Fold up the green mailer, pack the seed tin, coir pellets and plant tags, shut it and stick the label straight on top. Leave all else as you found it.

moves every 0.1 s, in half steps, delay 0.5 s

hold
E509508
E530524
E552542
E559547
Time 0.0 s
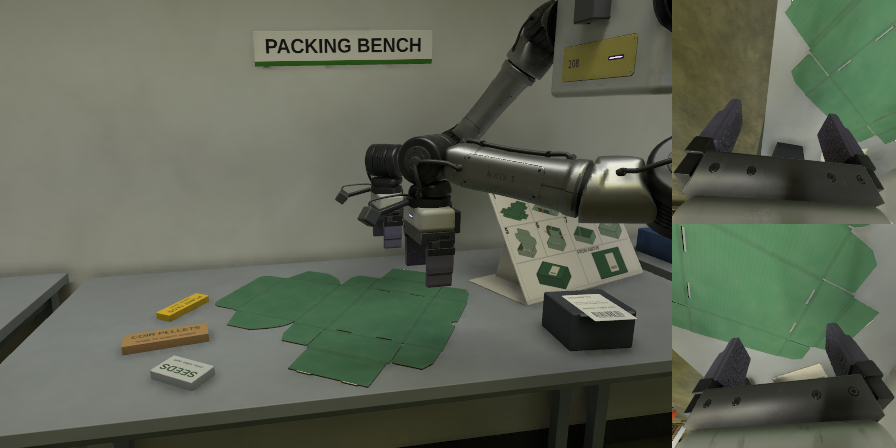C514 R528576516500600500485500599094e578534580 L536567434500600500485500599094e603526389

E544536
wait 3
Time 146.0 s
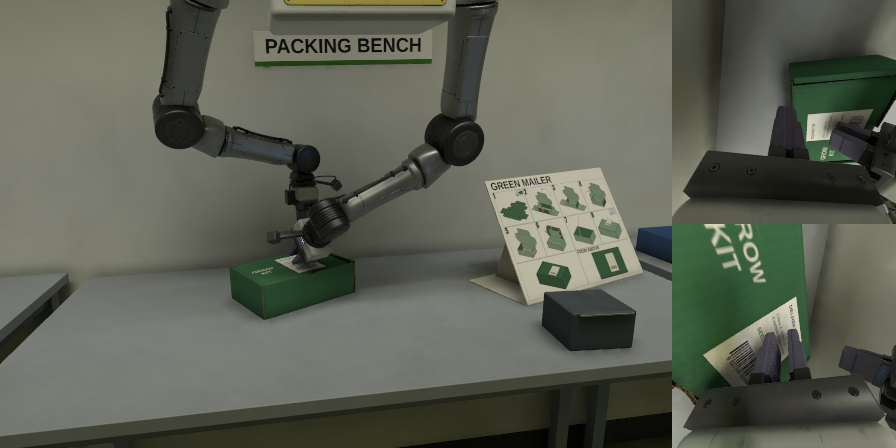C514 R475589533455564562462423552013e565519519 L479578562500600500535500406000e415505519

R495514509
R500510502
hold
hold
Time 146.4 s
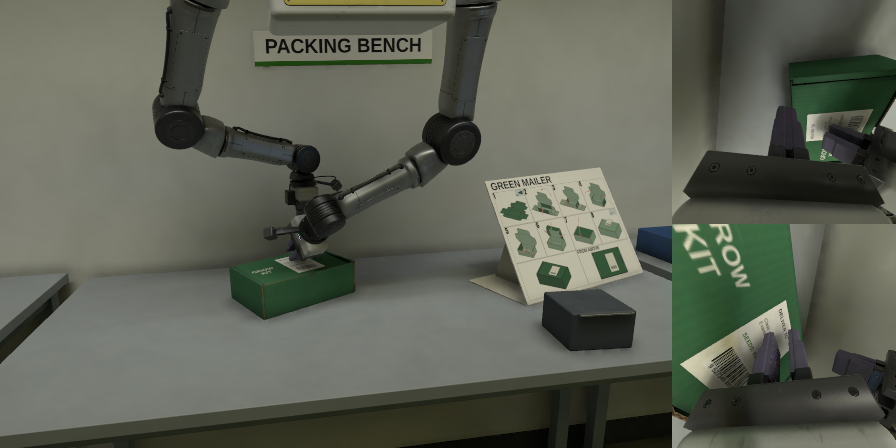C514 R472588537455564562462424552014e563519521 L479578562500600500535500406000e415505519

R502492500500500500540e504498511 L494480499500500500540
R505474497500500500540 L488458498500500500540
R512440488500500500540 L482440499500500500540
R521416471500500500540 L482438497500500500540
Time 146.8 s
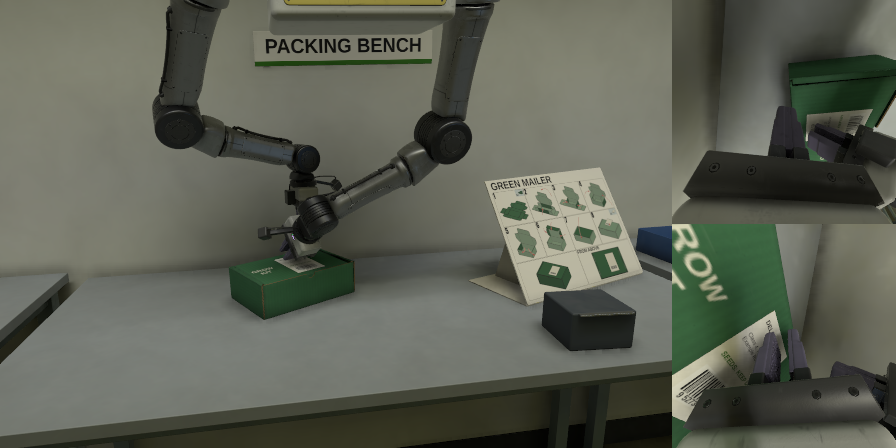C514 R469589541455564562462423552013e560518522 L479578562500600500535500406000e415505519

R539404447500500500540 L484440496500500500540
R554404425500500500540e569500488 L486450498500500500540
R559412420500500500540e564500481 L490470498500500500540
R551428431500500500538e550500479 L498490500498500500540
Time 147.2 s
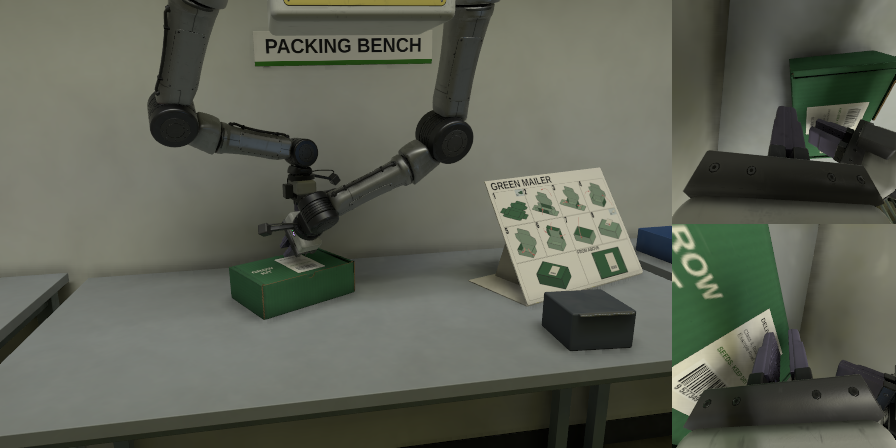C514 R469585540455564562462423552014e561518523 L477573562500600500535500406000e413504519

R531458458 L500500500498500500540
R513484484 L500502500500500500537
hold
R500500500
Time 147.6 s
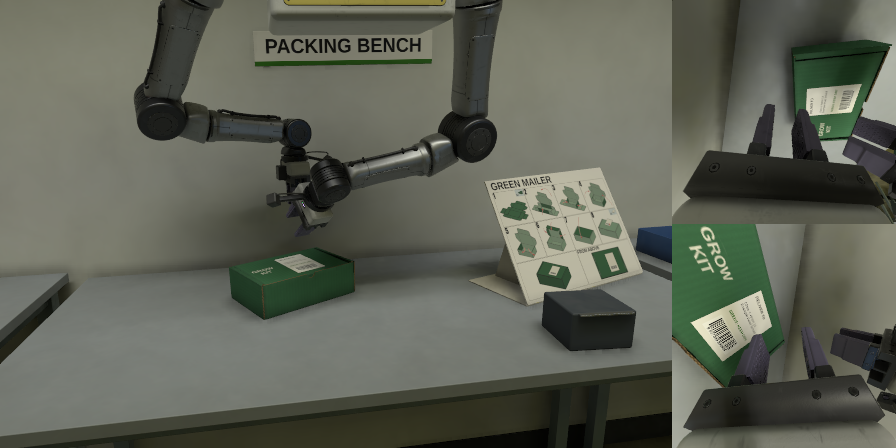C514 R478566528455565561462424552046e573518523 L474561561500600501535501406029e406500519

hold
hold
hold
hold
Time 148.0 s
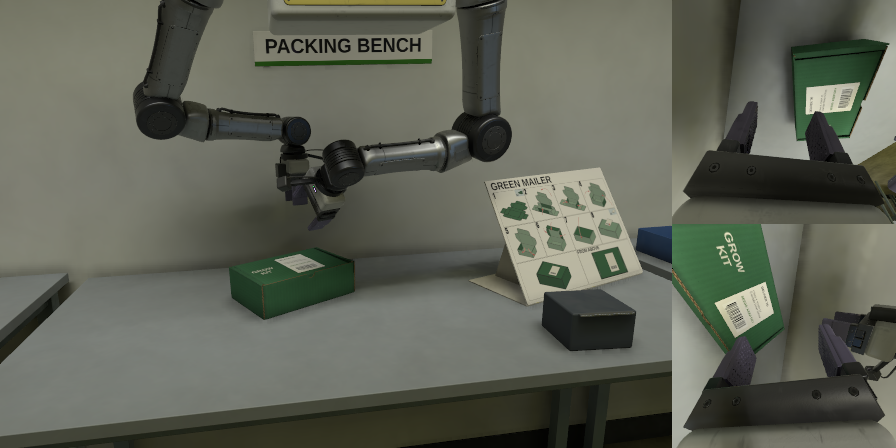C514 R483558521455565561462424552080e580518520 L473561562500600500535500406065e405499519

hold
hold
hold
hold
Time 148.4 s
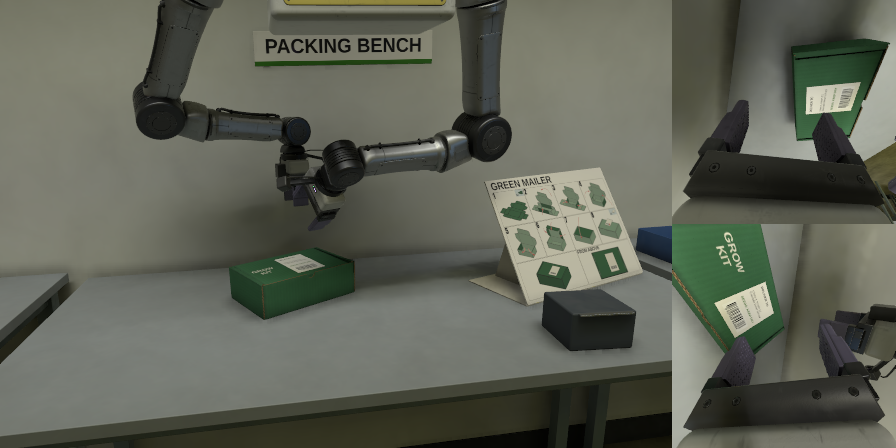C514 R483558521455565561462424552080e580518520 L473561561500600500535500406080e405499519

hold
hold
hold
hold
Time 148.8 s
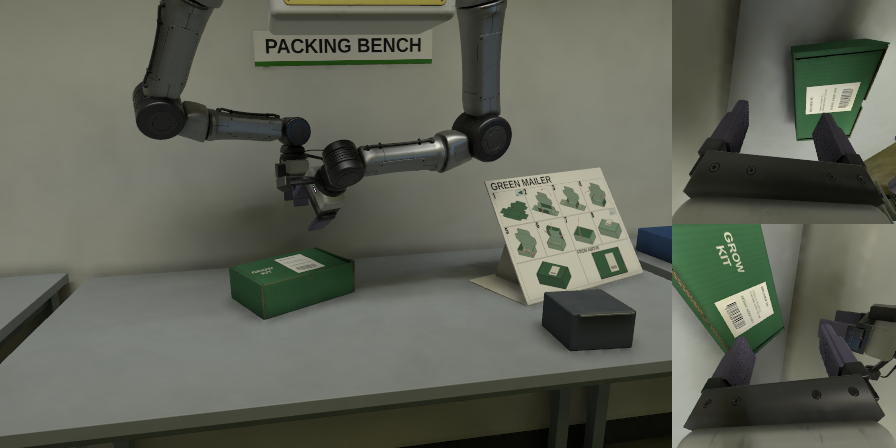C514 R483558521455565561462424552080e580518520 L473561561500600500535500406080e405499519

hold
hold
hold
hold
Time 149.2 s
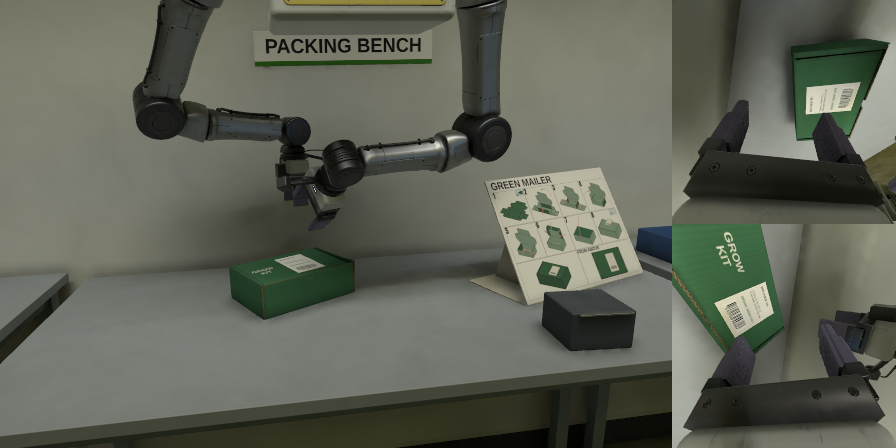C514 R483558521455565561462424552080e580518520 L473561561500600500535500406080e405499519

done
